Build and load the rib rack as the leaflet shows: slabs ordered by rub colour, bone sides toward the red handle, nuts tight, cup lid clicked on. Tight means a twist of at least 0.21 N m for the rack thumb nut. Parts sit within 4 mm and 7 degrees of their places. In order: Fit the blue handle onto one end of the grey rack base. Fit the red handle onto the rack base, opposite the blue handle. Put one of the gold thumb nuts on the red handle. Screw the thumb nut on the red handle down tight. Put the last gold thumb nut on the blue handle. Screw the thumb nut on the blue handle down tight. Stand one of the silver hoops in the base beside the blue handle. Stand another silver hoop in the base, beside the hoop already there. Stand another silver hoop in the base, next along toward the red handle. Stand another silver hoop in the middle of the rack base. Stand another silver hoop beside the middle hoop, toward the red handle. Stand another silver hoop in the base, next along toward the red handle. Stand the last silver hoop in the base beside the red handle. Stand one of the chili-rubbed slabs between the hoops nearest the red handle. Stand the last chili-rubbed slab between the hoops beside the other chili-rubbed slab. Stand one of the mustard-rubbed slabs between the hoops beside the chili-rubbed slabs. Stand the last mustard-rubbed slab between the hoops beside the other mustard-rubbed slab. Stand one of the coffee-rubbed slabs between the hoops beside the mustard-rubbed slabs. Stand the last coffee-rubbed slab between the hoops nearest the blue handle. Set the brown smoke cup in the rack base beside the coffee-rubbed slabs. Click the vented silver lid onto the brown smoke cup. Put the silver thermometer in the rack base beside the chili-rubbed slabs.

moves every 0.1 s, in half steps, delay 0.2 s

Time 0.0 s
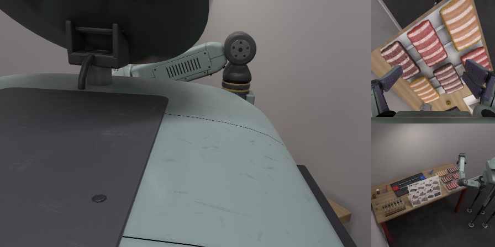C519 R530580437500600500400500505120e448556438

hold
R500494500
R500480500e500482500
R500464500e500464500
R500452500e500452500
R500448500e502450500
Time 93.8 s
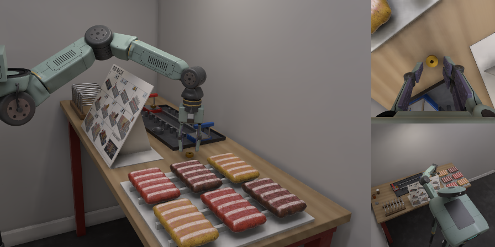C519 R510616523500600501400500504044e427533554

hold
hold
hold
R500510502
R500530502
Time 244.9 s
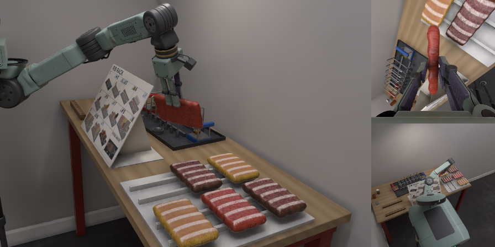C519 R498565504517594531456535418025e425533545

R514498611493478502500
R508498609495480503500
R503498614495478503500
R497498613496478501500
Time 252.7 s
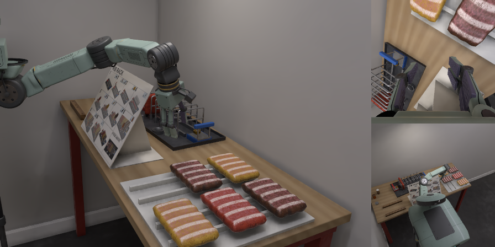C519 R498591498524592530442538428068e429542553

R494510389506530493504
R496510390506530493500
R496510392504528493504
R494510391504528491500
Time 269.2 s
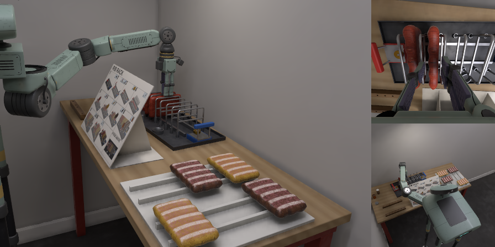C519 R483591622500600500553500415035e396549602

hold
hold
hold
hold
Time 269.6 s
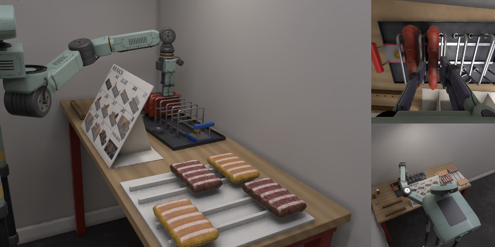C519 R483591622500600500553500415025e396549602

hold
hold
hold
hold
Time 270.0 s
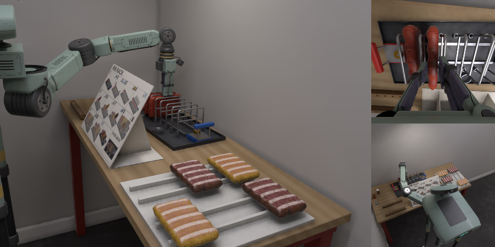C519 R483591622500600500553500415025e396549602

hold
hold
hold
hold
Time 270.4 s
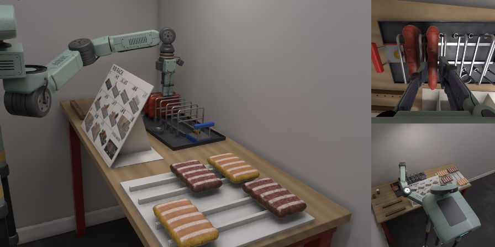C519 R483591622500600500553500415025e396549602

R500492500500502500503
R500462500502506500500
R502428492504512501504
R504408474505518503500
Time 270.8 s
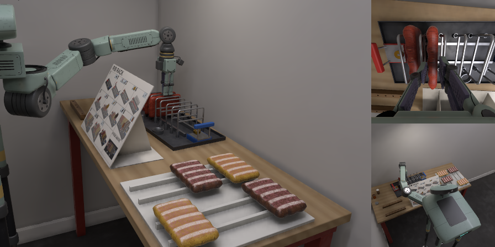C519 R483588622500600501551501414028e397547601

R509406455507524504503
R515422432507528504500
R519442414509528504505
R521464400509530504500
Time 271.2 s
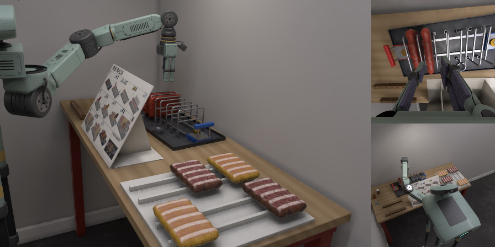C519 R485568610498600506534506406034e401538596

R522482394510532502504
R523496390508530502500
R525504391508528502503
R525512391508526502500
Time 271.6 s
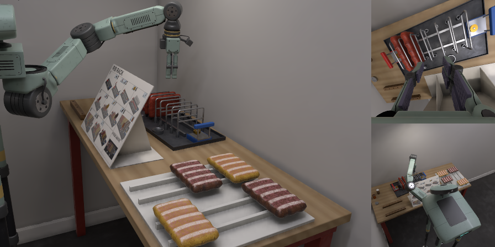C519 R489564591499599513515513402041e405533591

R523518390506522501503
R521522390504522499500
R521524390504520499500
R519524391506520500500
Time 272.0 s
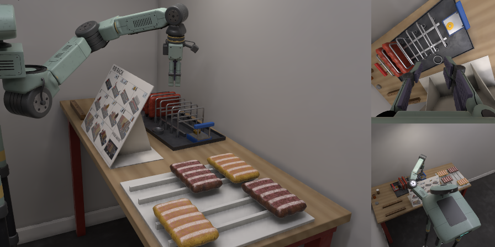C519 R495568565501598519495519402047e412531587

R517524391506520500504
R515524390504518499500
R511524389504518499503
R509524391504516499500
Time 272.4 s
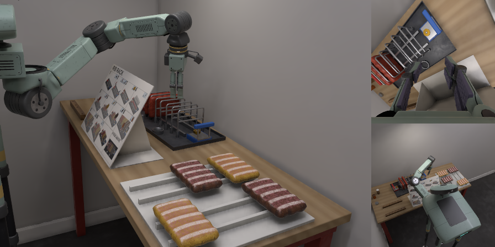C519 R498573544504597523484524404051e421530580

R507524388504516499500
R505524388502516499500
R503524387502518499504
R501524387503518497500
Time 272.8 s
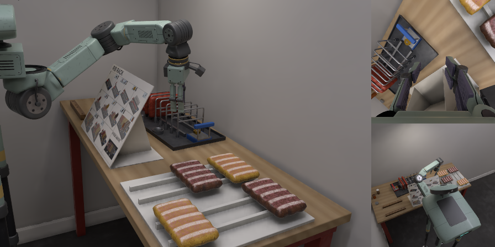C519 R499578521507596526473527408053e432530569

R501524389505518497504
R500524391505522497500
R500524391507526498503
R497524388507526496500
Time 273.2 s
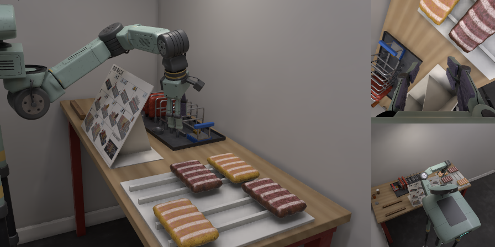C519 R499583498513595529460531414060e442530555

R495524387505526495504
R495524389505526495500
R496522390505526495503
R495524387505526495500
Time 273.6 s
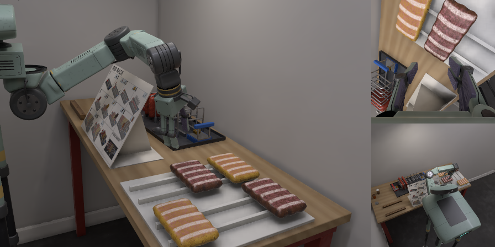C519 R499588474521593530446537424067e449532538

R493524389504524493503
R491524388504524493500
R492522391503524495503
R492524391503522495500
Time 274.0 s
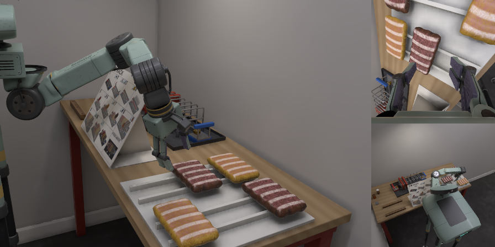C519 R497593450530591530435542437073e454535519

R491524388504522493500
R489524388504524493500
R490524392501522494505
R492522401501520494500
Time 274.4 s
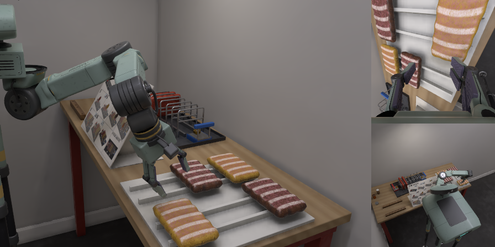C519 R495598427538588527427547450075e454541498

R493520414501518494500
R496510450
R499502485
R502498500
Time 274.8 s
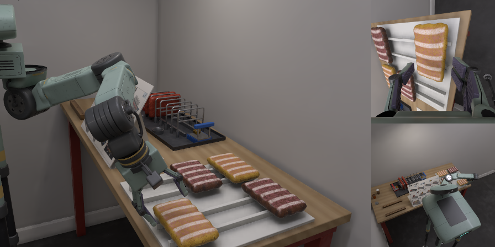C519 R493602409544587524423550459081e450546484

hold
R502504500
R511516507
R520530511500502500500
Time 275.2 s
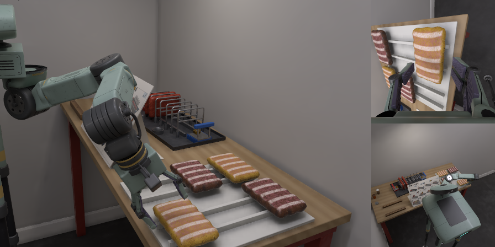C519 R493602409544587524424550459080e451546484

R524538512
R522536512
R518530511
R516522510
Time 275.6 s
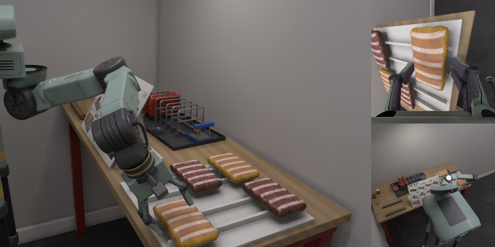C519 R498609412544587523423550460081e453549486

R517518508
R515514508500500500460
R507508504500500500460
R503502503500500500460
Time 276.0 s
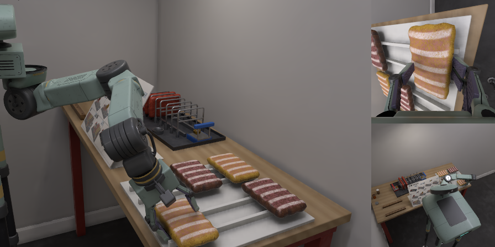C519 R501613413544587523423550460080e454551487

R501500502500500500460
R502498500500500500460
R500502500500500500490
R500506500500500502490
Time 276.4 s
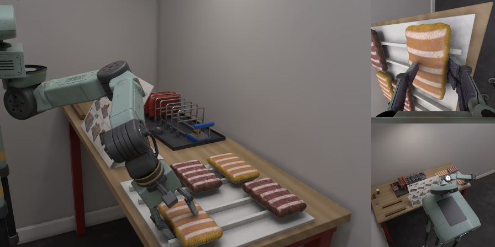C519 R502613414545586524424551460059e454551487

R500508500500500502490
R500508500497500503490
R502508500497500503490
R501510502499500506490
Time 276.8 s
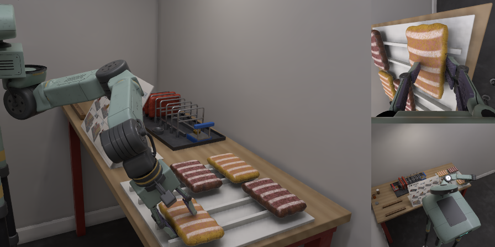C519 R501612414546585524424552460053e454550487

R503514503499500506490
R501516502497500505490
R503516503496500507490
R503516503496500507490
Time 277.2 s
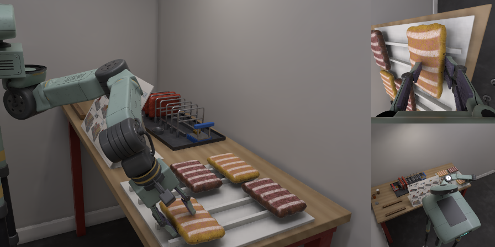C519 R501611413547585524425553460049e453550486

hold
R503512503
R501508502
R502504500
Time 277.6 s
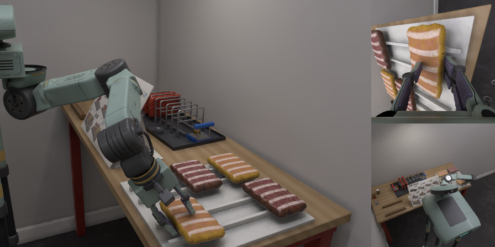C519 R501611413547585524425553460047e453550486

R502502500498500508490
R500500500499500506500
R500498500499500504475
R500492500
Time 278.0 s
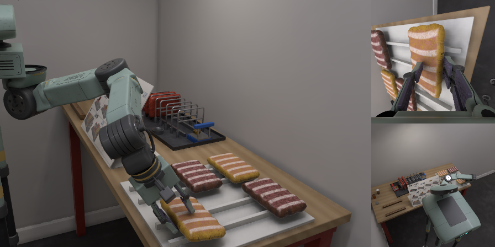C519 R501610413546585524425552460043e453549486

R500486500
R500484500
R498478500
R496468499500500502500
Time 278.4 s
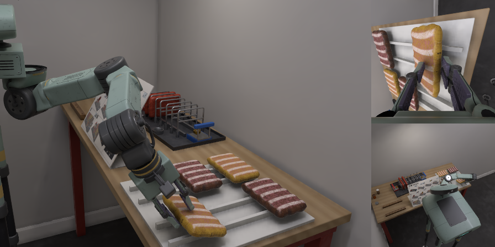C519 R501606414547585524425553460035e453548487

R496460499
R499454498
R500450498500500500500
R500450500
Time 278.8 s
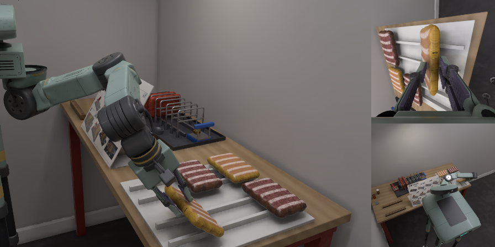C519 R501598413546585524425552460026e451544486

R500440502500498498500
R501424513498490501500
R501410527497480503492
R504414557496474507500
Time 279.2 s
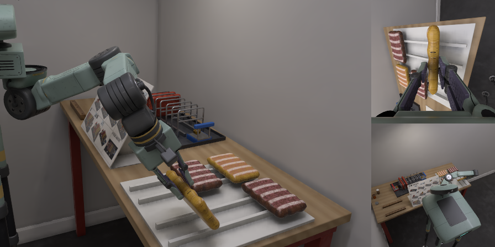C519 R501584415544586526426551456025e449540486

R507438580494472507500
R514458602494470507500
R512474608496470507500
R512486610497472505500
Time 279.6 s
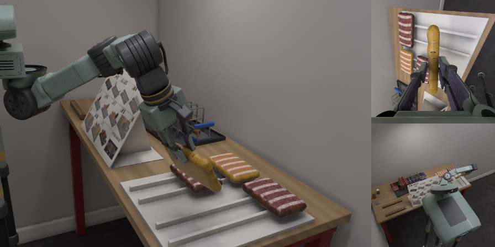C519 R503572430535589529433545441025e448533495

R511492612495474505500
R513496614495474505500
R512496602497478505500
R505496563499486504500
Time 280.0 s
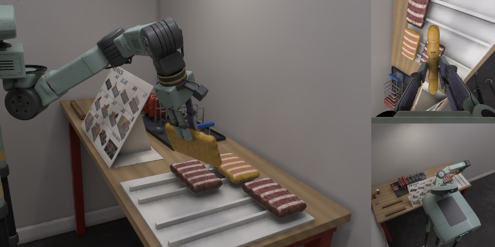C519 R505570453525592531444540427025e450530514

hold
R498498500
R500500498500500498500
hold
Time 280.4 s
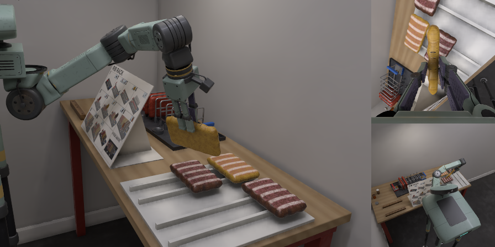C519 R506570461521593531448538424025e450529520

hold
R500496510500498500500
R504496550498490501500
R508494591495482503500
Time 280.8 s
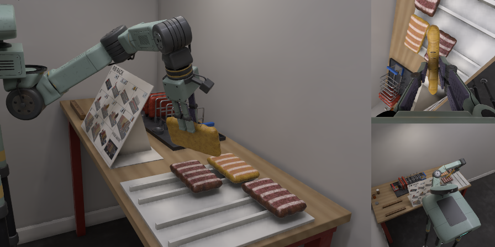C519 R506570462522593531449538423025e450529521

R507494613495478505500
R503494614495478505500
R499494611495478503500
R499494611495478503500
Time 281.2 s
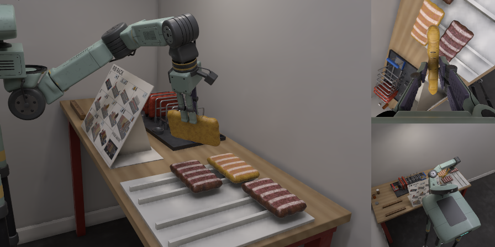C519 R508570486514595529461532414025e447528538

R497494611495480503500
R493494612495482503500
R490494613495482503500
R489494611495480503500
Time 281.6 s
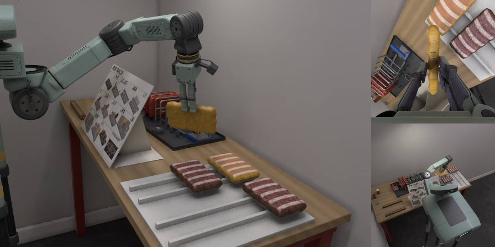C519 R507569507509596527472528408025e440527554

R489496611494478500500
R487496608494476500500
R485494612491472502500
R483494609491470502500
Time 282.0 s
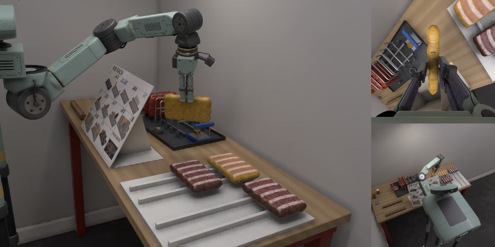C519 R504568533503597522489522403025e430527569

R483494611492470500500
R482494607492472500500
R482494607492472500500
R481494611492472500500
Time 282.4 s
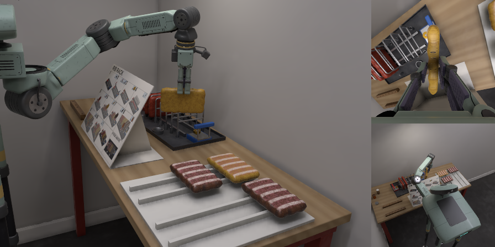C519 R501568554499599516507516402025e421529579

R479494610492472498500
R479494610492472498500
R477494610492474498500
R478494606492474498500
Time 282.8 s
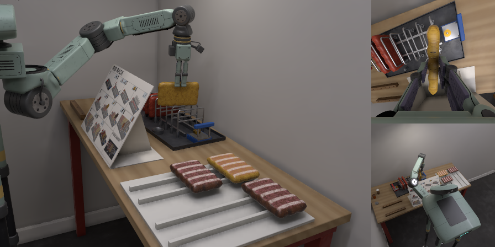C519 R497567577498600509528509404025e413532587

R477494608493474496500
R476494605495476497500
R477494601495478497500
R482494582495482497500
